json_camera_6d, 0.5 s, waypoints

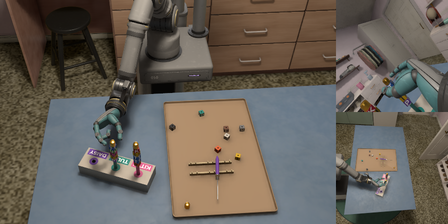R -157 77 1101, 42 67 -60, -91 31 -29, 19, tips 13 17 104, 13 62 106, 5 37 62. Base. Camera 1852, 0 -70 -71
{"arm": {"position": [-0.157, 0.077, 1.101], "rotation": [0.014, -0.672, -0.741, -0.905, 0.306, -0.295], "gripper": 0.019, "thumb": [0.013, 0.017, 0.104], "index": [0.013, 0.062, 0.106], "middle": [0.005, 0.037, 0.062]}, "base": [0.000, 0.000, 0.000]}

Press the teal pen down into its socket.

{"arm": {"position": [-0.155, 0.078, 1.100], "rotation": [0.012, -0.671, -0.742, -0.943, 0.239, -0.231], "gripper": 0.019, "thumb": [0.013, 0.017, 0.104], "index": [0.013, 0.062, 0.106], "middle": [0.005, 0.037, 0.063]}, "base": [0.000, 0.000, 0.000]}
